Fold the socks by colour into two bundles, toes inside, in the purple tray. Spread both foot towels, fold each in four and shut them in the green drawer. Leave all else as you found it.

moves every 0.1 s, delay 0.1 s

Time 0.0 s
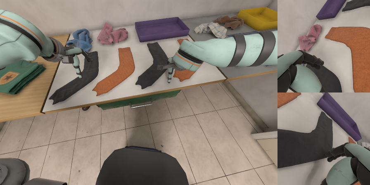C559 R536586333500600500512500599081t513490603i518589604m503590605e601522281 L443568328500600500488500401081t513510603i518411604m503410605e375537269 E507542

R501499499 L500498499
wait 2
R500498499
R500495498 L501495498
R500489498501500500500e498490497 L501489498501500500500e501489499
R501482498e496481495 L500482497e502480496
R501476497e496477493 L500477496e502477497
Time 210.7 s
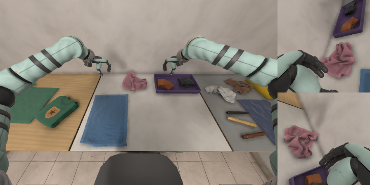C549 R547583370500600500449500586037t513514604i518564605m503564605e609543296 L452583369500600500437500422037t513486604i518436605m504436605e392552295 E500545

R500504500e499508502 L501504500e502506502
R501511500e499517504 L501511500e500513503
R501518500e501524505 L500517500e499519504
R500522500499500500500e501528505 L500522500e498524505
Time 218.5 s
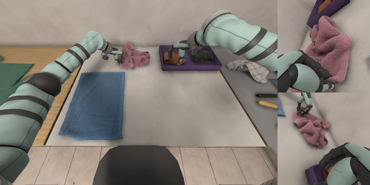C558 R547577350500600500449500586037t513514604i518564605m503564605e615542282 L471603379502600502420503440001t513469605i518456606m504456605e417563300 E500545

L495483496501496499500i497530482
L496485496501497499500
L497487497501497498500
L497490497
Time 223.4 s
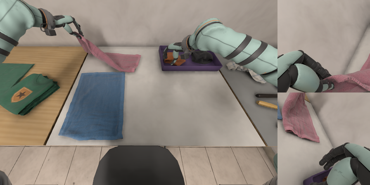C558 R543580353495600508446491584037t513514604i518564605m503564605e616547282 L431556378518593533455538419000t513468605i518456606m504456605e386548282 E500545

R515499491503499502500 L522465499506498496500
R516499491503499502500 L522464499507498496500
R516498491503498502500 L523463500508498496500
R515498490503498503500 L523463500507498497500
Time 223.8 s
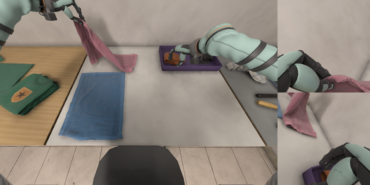C558 R550580350492599513445485582037t513514604i518564605m503564605e622546274 L441541379522588543460548422000t513468605i518455606m504455605e389543285 E500545

R515499491503499503500 L523464499507498497500
R514499491503499502500 L522465499507498497500
R513499491503499502500 L520468499507498497500
R512499491503499502500 L519470499506498497500
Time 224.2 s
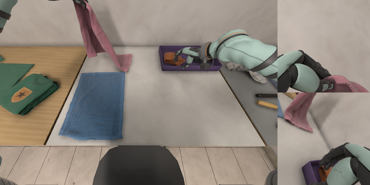C558 R556580346488598517444479580037t513514604i518564605m503564605e627545266 L451525379524582552465557426000t513468605i518455606m504455606e393539289 E500545

R511499492503499502500 L517473499506499497500
R509498494502499502500 L514476499505499498500
R505498496 L508486498503499499500
R501498498501500500500 L502495498
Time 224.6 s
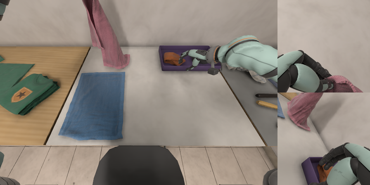C558 R561580344485597521444474579037t513514604i518564605m503564605e629544261 L458514380526577558468564430000t512468605i518455606m504455606e397536292 E500545

hold
hold
hold
hold
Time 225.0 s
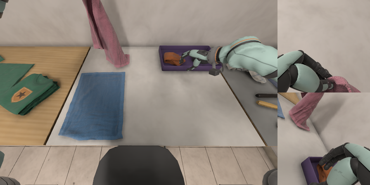C558 R561580344485597521444474578037t513514604i518564605m503564605e629543261 L458514379526577559468564430000t512468605i518455606m504455606e397536292 E500545

L499498499
hold
hold
L499499498
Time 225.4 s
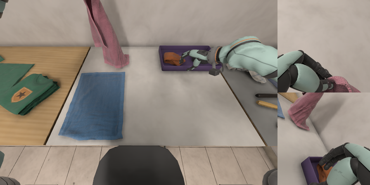C558 R561580344485597521444474578037t513514604i518564605m503564605e629544261 L458514380526577559468564430000t512468605i518455606m504455606e397536292 E500545

hold
R500496498 L499495498e500496499
R500490498e499496501 L500488497501500499500e502491498
R500482498e497491500 L500481496e504486498
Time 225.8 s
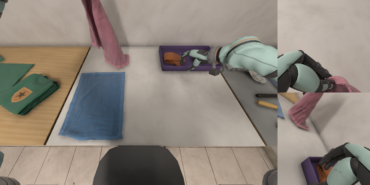C558 R561579344485597521444474578037t513514604i518564605m503564605e629543261 L458514380526577559468564430000t512468605i518455606m504455606e397534291 E500545

R500476497e497487499 L499476495e506482497
R500473497e496484500 L499473496e508479498
R500475499501500500500e496484500 L500474498e509479498
R500479500e496485500 L500479500e507480497
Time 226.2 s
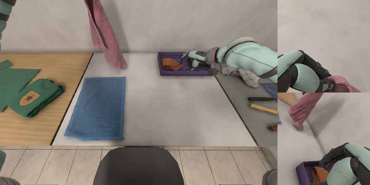C556 R561578349485596522444474578037t513514604i518564605m503564605e628545265 L457513384526576559469565431000t512468605i518455606m504455606e399535295 E500545

R499480500e496485500 L500481500e506481497
R499480499e496485501 L500481499e506482498
R499482499e496487500 L499482499e506484498
R500482499e496487500 L499482499e506483497
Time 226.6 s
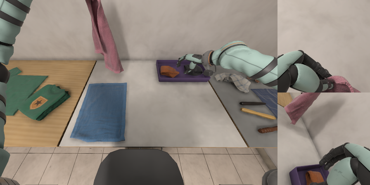C553 R561580354485596522443473578037t513514604i518564605m503564605e627548269 L458514389526576559469565430000t512468605i518455606m504455606e401536299 E500545

R500479499e496484500 L500479499e507480497
R500480498e496484500 L500480498e507481498
R499481499499500500500e495484501 L499480499e506482498
R499481500e495484501 L500481500e507481498
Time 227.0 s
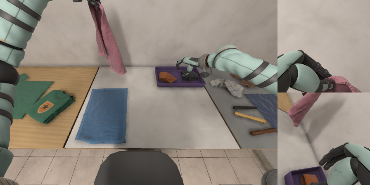C551 R561582359485596522443473578037t513514604i518564605m503564605e626550274 L457516394526576559469565430000t512468605i518455606m504455606e404538302 E500545

R500480500e496484500 L499481501e507481498
R500482499e496485500 L499483500e507483499
R500488499e496489500 L499489499e505488499
R499495499 L500495499e504494501
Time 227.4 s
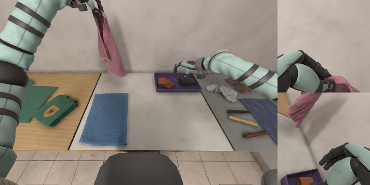C549 R561585364485597521443474578037t513514604i518564605m503564605e624554278 L457519399526576559469565430000t512468605i518455606m504455606e406541305 E500545

L500499500500500500500e504501502
hold
hold
hold
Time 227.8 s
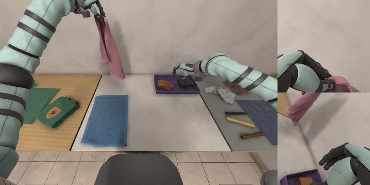C549 R561587365485597521443474578037t513514604i518564605m503564605e624556278 L457521400526577559469564430000t512468605i518455606m504455606e406543306 E500545

R500497498500500500500
hold
L499497497500500500500 B499498500
B494492500
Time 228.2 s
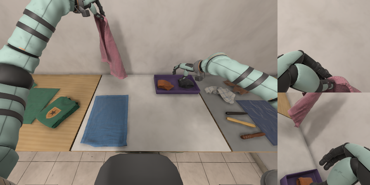C549 R561586364485597521443474578037t513514604i518564605m503564605e625555278 L457521400526576559469564430000t512468605i518455606m504455606e406543306 E500545

B487482500
R503497496 B479471501
B473462501
B468456500
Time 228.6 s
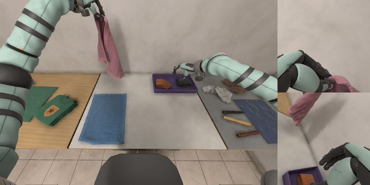C549 R562586363485597521443475578037t513514604i518564605m503564605e629555274 L458522399527577558469564430000t512468605i518455606m504455606e411542302 E500545

B465452500
L500499500 B465450501
B466452501
B469457501
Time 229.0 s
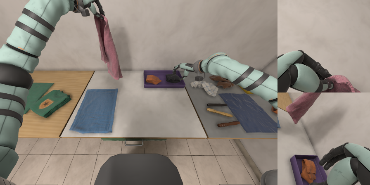C549 R561586365485597521443474578037t513514604i518564605m503564605e626556277 L457520400526577559469564430000t512468605i518455606m504455606e408543305 E500545

B474463500
B479471500
B486481500
B494492500
